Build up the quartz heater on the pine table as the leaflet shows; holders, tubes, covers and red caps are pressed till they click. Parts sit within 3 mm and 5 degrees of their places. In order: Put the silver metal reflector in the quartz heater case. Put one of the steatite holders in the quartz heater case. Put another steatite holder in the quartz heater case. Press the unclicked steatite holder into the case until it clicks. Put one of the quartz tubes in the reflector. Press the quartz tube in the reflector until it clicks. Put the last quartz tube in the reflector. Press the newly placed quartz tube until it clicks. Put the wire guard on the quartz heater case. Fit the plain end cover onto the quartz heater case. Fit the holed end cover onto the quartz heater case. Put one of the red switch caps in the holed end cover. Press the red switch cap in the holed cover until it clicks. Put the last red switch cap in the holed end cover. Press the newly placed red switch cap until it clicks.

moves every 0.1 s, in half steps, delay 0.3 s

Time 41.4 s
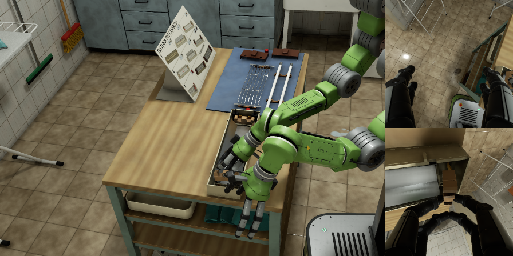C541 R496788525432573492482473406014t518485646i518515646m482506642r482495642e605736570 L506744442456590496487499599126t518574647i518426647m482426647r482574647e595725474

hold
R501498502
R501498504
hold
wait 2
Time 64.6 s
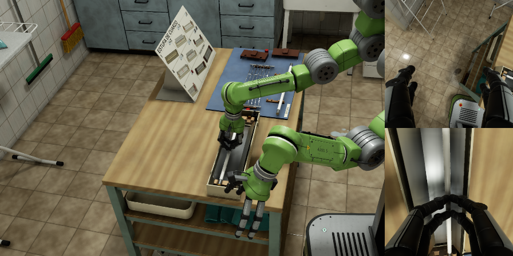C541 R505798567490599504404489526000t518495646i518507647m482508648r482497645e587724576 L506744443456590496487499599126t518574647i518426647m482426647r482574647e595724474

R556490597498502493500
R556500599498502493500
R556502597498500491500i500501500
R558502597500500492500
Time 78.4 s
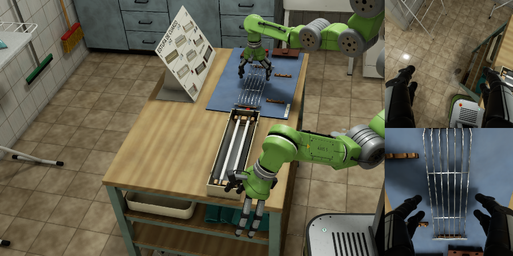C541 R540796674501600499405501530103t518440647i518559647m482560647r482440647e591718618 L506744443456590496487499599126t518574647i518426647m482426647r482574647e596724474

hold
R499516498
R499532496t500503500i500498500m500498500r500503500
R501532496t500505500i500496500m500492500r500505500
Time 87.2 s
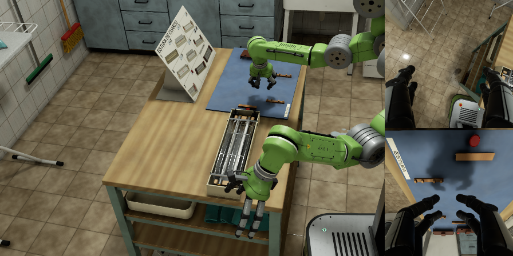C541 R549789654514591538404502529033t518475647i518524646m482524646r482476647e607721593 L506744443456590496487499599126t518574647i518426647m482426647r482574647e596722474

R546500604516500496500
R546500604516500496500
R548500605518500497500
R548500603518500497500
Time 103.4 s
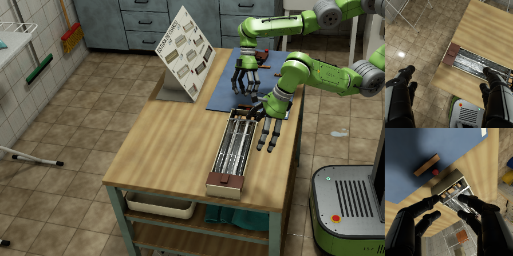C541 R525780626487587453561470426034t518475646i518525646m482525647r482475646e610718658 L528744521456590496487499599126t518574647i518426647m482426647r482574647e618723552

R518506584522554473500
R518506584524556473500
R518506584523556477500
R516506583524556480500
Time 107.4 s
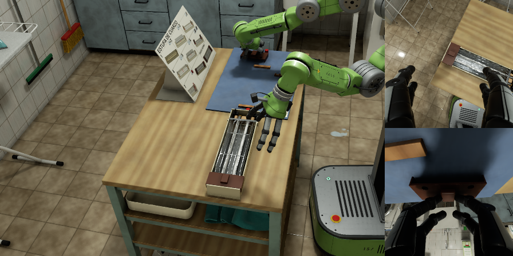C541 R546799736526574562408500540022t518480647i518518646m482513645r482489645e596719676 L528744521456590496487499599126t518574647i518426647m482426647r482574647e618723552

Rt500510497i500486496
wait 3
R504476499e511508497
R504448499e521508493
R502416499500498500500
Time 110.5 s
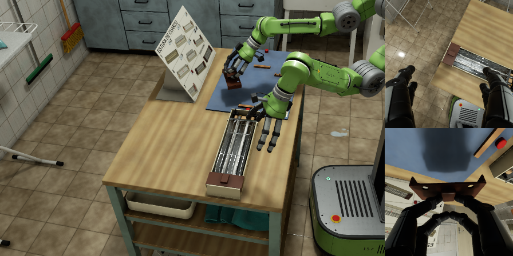C541 R511776653434574486521501402021t518481647i518518647m482508643r482495643e629725660 L528744520456590496487499599126t518574647i518426647m482426647r482574647e618723552

R523498411498434499500
R521498408499434498500
R519502410499434498500
R517512416498438499500
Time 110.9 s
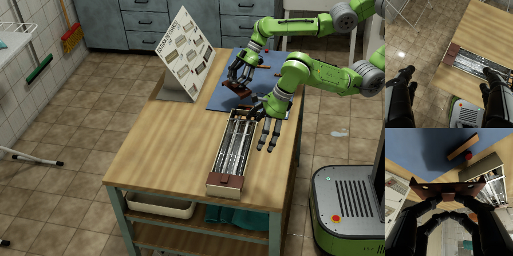C541 R516776633447574458563501423021t518481647i518518647m482508643r482495643e626725660 L528744520456590496487499599126t518574647i518426647m482426647r482574647e618723552

R516526428498446499500
R513540454501466498500
R506548485
R504534501
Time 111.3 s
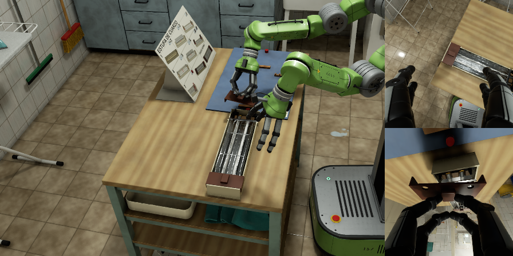C541 R520777613472574439591501459021t518481647i518518647m482508643r482495643e614724658 L528744520456590496487499599126t518574647i518426647m482426647r482574647e618723552

hold
hold
hold
R501508498498498499500
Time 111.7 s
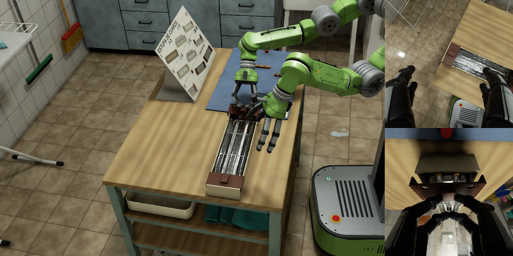C541 R522786607483574436596500474021t518481647i518518647m482508643r482495643e608724656 L528744520456590496487499599126t518574647i518426647m482426647r482574647e618723552

R501516498497498497500
R501518498
R501518498
R501518498
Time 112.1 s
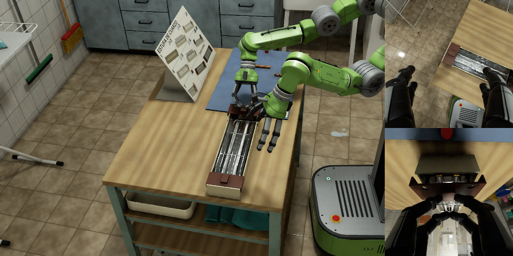C541 R522787607483574435597500474021t518481647i518518647m482508643r482495643e608725656 L528744520456590496487499599126t518574647i518426647m482426647r482574647e618723552

R502518499
R502510501
hold
hold
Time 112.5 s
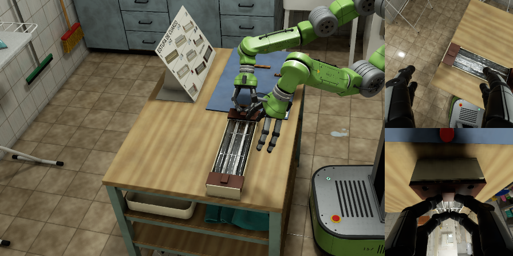C541 R521791606484574434597498474021t518481647i518518647m482508643r482495643e606726656 L528744520456590496487499599126t518574647i518426647m482426647r482574647e618723552

R504512501
R504524501
R506534502
R508542502
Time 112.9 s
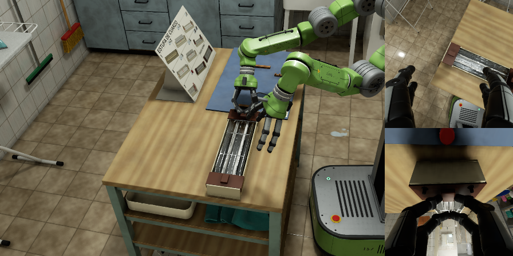C541 R521792607484574434597498474021t518481646i518518647m482508643r482495643e606726656 L528744520456590496487499599126t518574647i518426647m482426647r482574647e618723552

R510542503
R510538501
R508524500
R508510500
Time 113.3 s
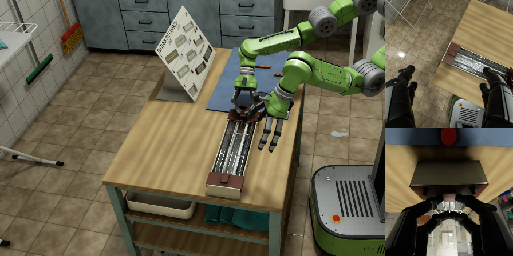C541 R521793607482573434596500474021t518483645i518520645m482508643r482495643e604726656 L529744520456590496487499599126t518574647i518426647m482426647r482574647e618723552

R506498500
R506490500
hold
R504492501
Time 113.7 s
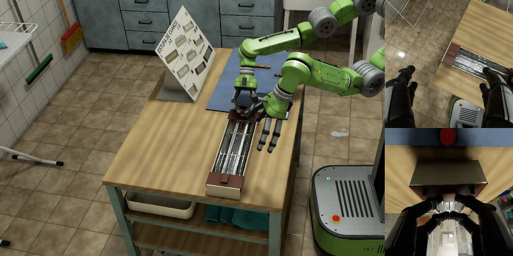C541 R521793607483574435596498474021t518482646i518519646m482508643r482495643e605726656 L528744520456590496487498599126t518574647i518426647m482426647r482574647e618723552

hold
hold
Rt500508497i500490497m500498499r500502499
R502496501t500503499i500497499m500499500r500501500
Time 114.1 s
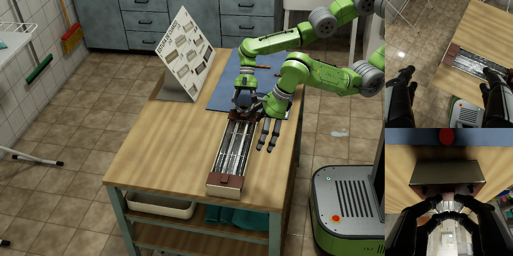C541 R522792607484574435597498474021t519481647i518518646m482508643r482495643e606726656 L528744520456590496487499599126t518574647i518426647m482426647r482574647e618723552

R502498501t500499500i500501500m500501500r500499500
Rt500499500i500501500m500502500r500498500
Rt500498500i500502500m500502500r500498500
Rt500498500i500502500m500503500r500497500
R502494501t500495500i500505500m500508501r500492501
R503484503t500497500i500503500m500510502r500487502
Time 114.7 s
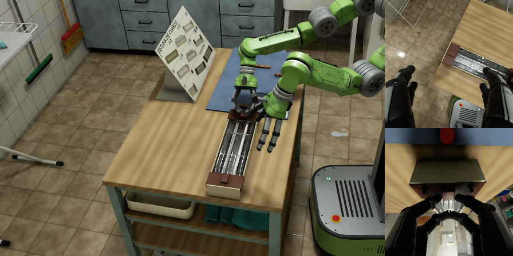C541 R521792606484574434597498474024t519479647i518520647m482509643r482493643e606726656 L528744520456590496487499599126t518574647i518426647m482426647r482574647e618723552

R503464503499502498500t500499500m500510503r500487503
R503450503497506495500t500503499i500498499m500505502r500493502
R504454507495520482500t500503500i500498500
R507472512493536467500m500501501r500499501
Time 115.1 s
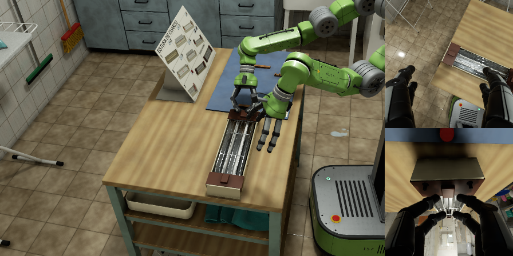C541 R522788607484574434596498474032t519475647i518523647m482519645r482482645e607725656 L528744520456590496487499599126t518574647i518426647m482426647r482574647e618723552

R506486514490544460500
R506496514490544460500
R504500514490544462500
R506500516488544459500
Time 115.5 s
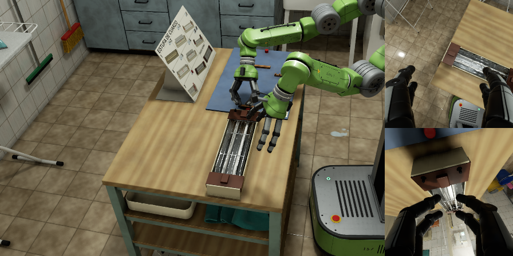C541 R522781608483574435588481457028t519478647i518522647m482521646r482479646e608723656 L528744520456590496487499599126t518574647i518426647m482426647r482574647e618723552

R506500516488546459500
R506498514490546460500
R506498514490544460500
R506498514490544462500
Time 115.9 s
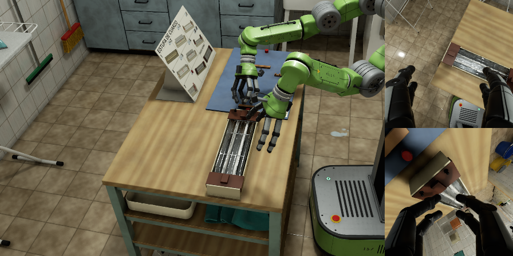C541 R523781611484574434560454434027t519478647i518521647m482522647r482478647e609721657 L528744520456590496487499599126t518574647i518426647m482426647r482574647e618723552

R506500514490544462500
R506500514490546460500
R504498514488546459500
R506498514488544459500
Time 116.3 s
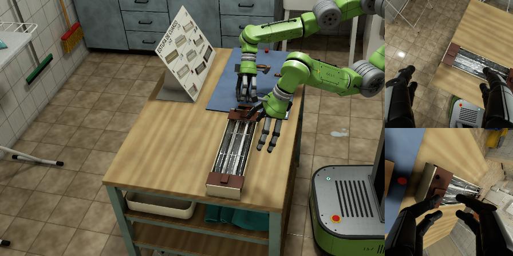C541 R524782615483574435514436424027t519478647i518521647m482522647r482478647e610718659 L528744520456590496487499599126t518574647i518426647m482426647r482574647e618723552

R506498514490544462500e501496504
R506498514490546462500e505504504
R506500514490546460500
R506498514490544460500e501498504
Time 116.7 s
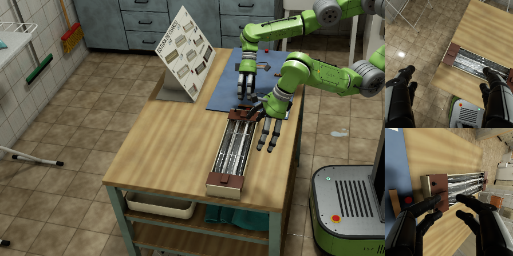C541 R525781617483574434474433431027t519478647i518521647m482522647r482478647e610716659 L528744520456590496487499599126t518574647i518426647m482426647r482574647e618723552

R506498514488544461500e503502505
R506500514488546461500e503500505
R506500514490546460500e501496504
R506500514490546460500e501502504
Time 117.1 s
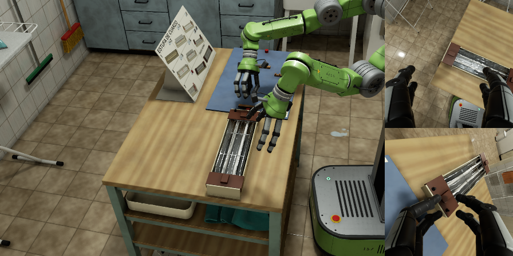C541 R525781620483574435435442451027t519478647i518521647m482522647r482478647e611716660 L528744520456590496487499599126t518574647i518426647m482426647r482574647e618723552

R506500514488546461500e501504504
R506498514488544461500e501498504
R506498516490544460500e501500504
R504502514490544462500
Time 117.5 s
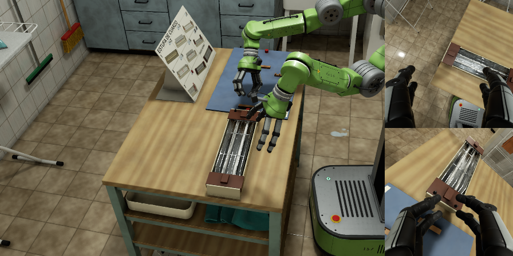C541 R526782623482574435409462482027t519478647i518521647m482522647r482478647e612716661 L528744520456590496487499599126t518574647i518426647m482426647r482574647e618723552

R505524512491540466500
R504542509493532473500e493516502 Le498498499
R504554507496518484500
R503550503
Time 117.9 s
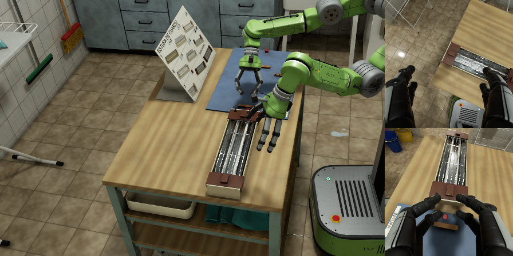C541 R527782626482574435402490515027t519478647i518521647m482522647r482478647e613716662 L528744520456590496487499599126t518574647i518426647m482426647r482574647e618723552

R502530501
R502510501
hold
hold
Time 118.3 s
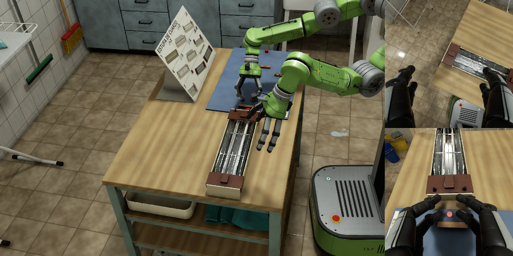C541 R527793627483574435404501526027t519478647i518521647m482522647r482478647e611720663 L528744520456590496487499599126t518574647i518426647m482426647r482574647e618723552

R501516496
R500534494
R501540496
R500536500t500504500i500497500m500497500r500503500
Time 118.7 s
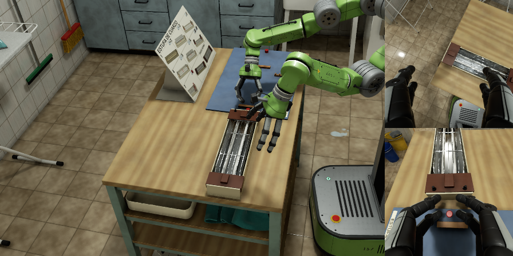C541 R527794627482574435404500526027t519478647i518521647m482522647r482478647e611720663 L528744520456590496487499599126t518574647i518426647m482426647r482574647e618723552

R502526501t500506500i500495500m500495500r500505500
R502516501t500506500i500495500m500495500r500505500
R502506501t500506500i500495500m500495500r500505500
R504502501i500495500m500495500r500505500
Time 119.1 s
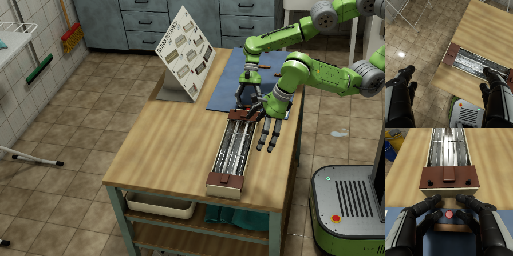C541 R527802626483574435403500526024t519480647i518520647m482520647r482480647e608723662 L528744520456590496487499599126t518574647i518426647m482426647r482574647e618723552

Rt500504498i500494498m500494498r500506498
R502500501t500506497i500491496m500490496r500510496
Rt499500500i500499500m500497499r500503499
Rt500498501m500497500r500503500
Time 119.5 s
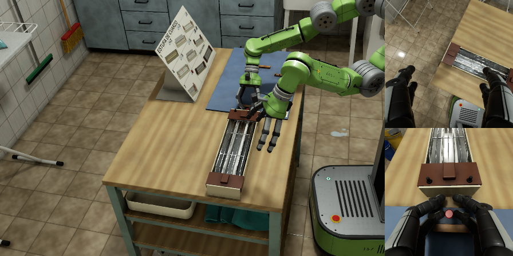C541 R527804626482574435404500526010t519487647i518513647m482516647r482485647e608724662 L528744520456590496487499599126t518574647i518426647m482426647r482574647e618723552

Rm500496500
Rr500505500
R502496501m500495499r500505499
R502482501m500494499r500506499
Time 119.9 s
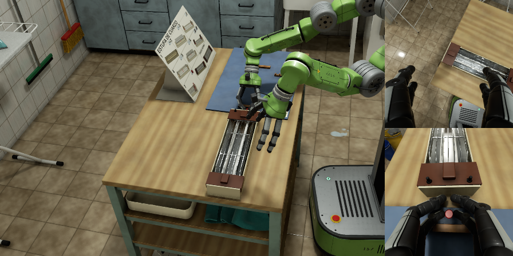C541 R527804626482574435404500526008t519487646i518512646m482515647r482485647e608724662 L528744520456590496487499599126t518574647i518426647m482426647r482574647e618723552

R502462499500502500500r500506498
R505440489500512500500m500493498
R511428476500522500500r500507497
R517440461500536500500m500493497e576494482
R520456450500546500500m500492496r500508497
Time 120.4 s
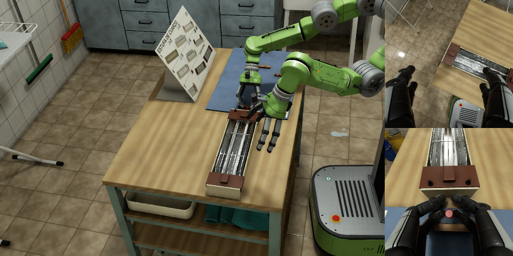C541 R527800626482574436404500527009t519487646i518512646m482515648r482485648e609722662 L528744520456590496487499599126t518574647i518426647m482426647r482574647e618723552

R521468446498552499500
R519476447498550501500m500491496e565496489
R513496462498534501500m500491497r500509497e543512495 Le500498500
R507512481498518501500
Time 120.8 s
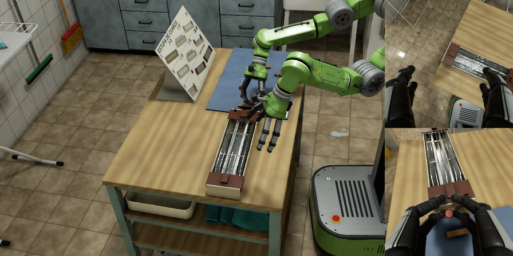C541 R529788618467575443413500550009t519487646i518512646m482515648r482485647e625720659 L528744520456590496487499599126t518574647i518426647m482426647r482574647e618723552

R504514495m500490497r500510496
hold
R502500501500500500500
Rm500489496r500510496
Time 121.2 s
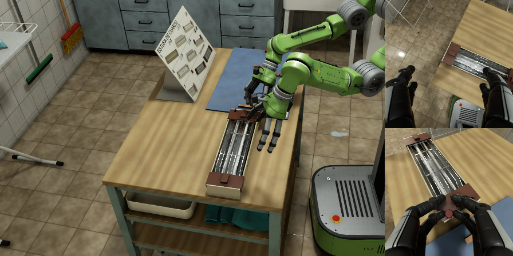C541 R532787610453574453430500571009t519487646i518512646m482515647r482485647e634721657 L528744520456590496487499599126t518574647i518426647m482426647r482574647e618722552

Rr500511496
Rm500488495
R502500501
R501506498m500487495
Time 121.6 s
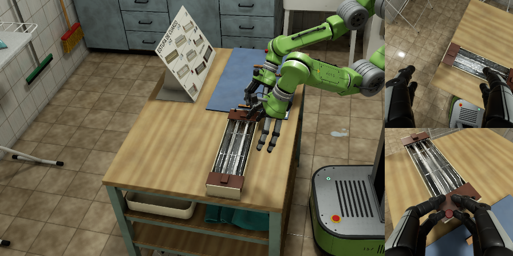C541 R532787610453574453430500571009t519487646i518512646m482515647r482486647e634721657 L528744520456590496487499599126t518574647i518426647m482426647r482574647e618722552

R501512496502500501500r500512495
R501512496m500487495
R502512499r500513495
R502512501m500486495
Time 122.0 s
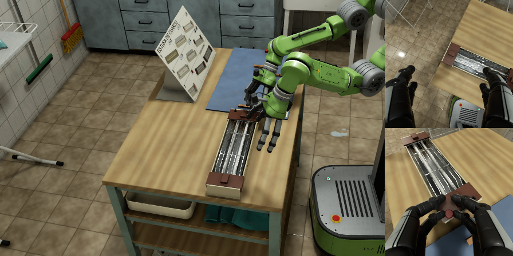C541 R532788610453574453430500571009t519487646i518512646m482514647r482486647e634722657 L528744520456590496487499599126t518574647i518426647m482426647r482574647e618722552

R501512502
R501508502r500514495
Rm500485494
hold
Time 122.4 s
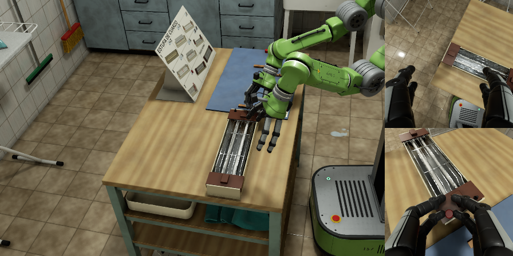C541 R531791609452575453430500571009t519487646i518512646m482515647r482486647e633723657 L528744520456590496487499599126t518574647i518426647m482426647r482574647e618722552

hold
Rt500494500i500506500m500491495r500508495
R504500501m500492495
Rm500493495r500507495
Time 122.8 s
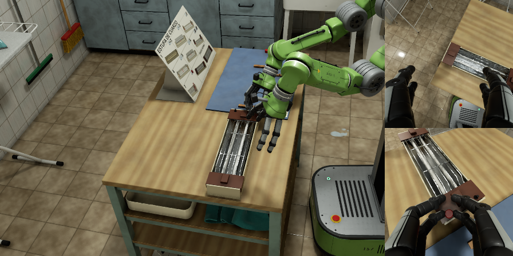C541 R531792610452575453430500571009t519487646i518512646m482514647r482486647e633723657 L528744520456590496487499599126t518574647i518426647m482426647r482574647e618722552

Ri500503500m500493496r500506496
R502498501m500493496r500505497
Rm500494497
R503494503m500495498r500504498
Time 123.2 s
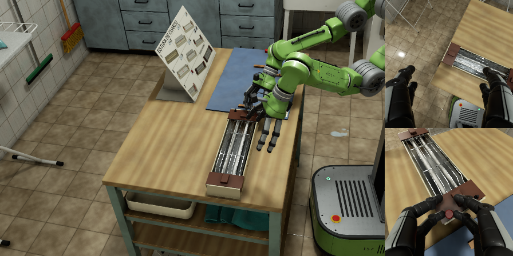C541 R531792609452575453430500571020t519481646i518518646m482515645r482485645e633723657 L528744520456590496487499599126t518574647i518426647m482426647r482574647e618722552

R503490503r500503499
R505486504m500496499
R505480504r500502500
R505478505t500504500i500495500m500502501r500497501
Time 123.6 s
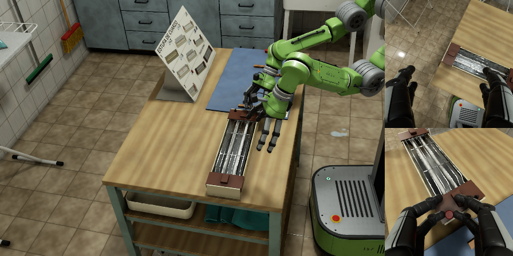C541 R531791610452575453430500571021t519481646i518519646m482515645r482485645e633723657 L528744520456590496487499599126t518574647i518426647m482426647r482574647e618722552

R503484505m500504501r500496501
R503490503t500504500m500504501r500497501
Rt500504500i500495500m500503501r500498501
Rt500504500i500495500r500498501
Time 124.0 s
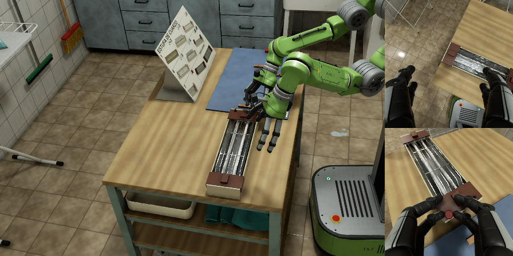C541 R532788610452575453430500571018t519483646i518517647m482516645r482483645e634722657 L528744520456590496487499599126t518574647i518426647m482426647r482574647e618722552

R502502501t500504500i500495500
R502508501t500504500i500495500
R502516501t500504500i500495500
R502520501t500504500i500495500
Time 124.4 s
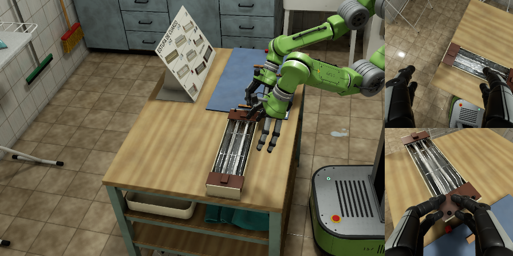C541 R532787610452575453430500571005t519489646i518510647m482519646r482480647e635721657 L528744520456590496487499599126t518574647i518426647m482426647r482574647e618722552

R504522501t500504500
R503518503t500503499i500495498m500495499r500505499
Rt500513493i500480489m500479492r500521492
R504502501t500503500i500498499m500496500r500505500
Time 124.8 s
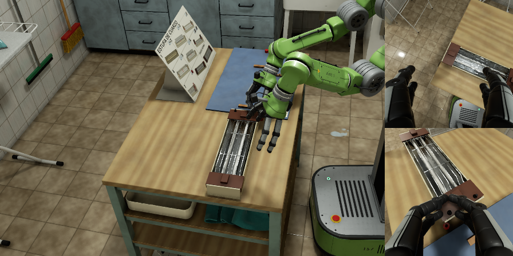C541 R532791610453575453430500571000t519492647i518506647m482519646r482480647e634722657 L528744520456590496487499599126t518574647i518426647m482426647r482574647e618722552

Rm500499502r500502502
Ri500499500m500503504r500497504
R502492501m500499502r500501502
R500478500m500496500r500504500
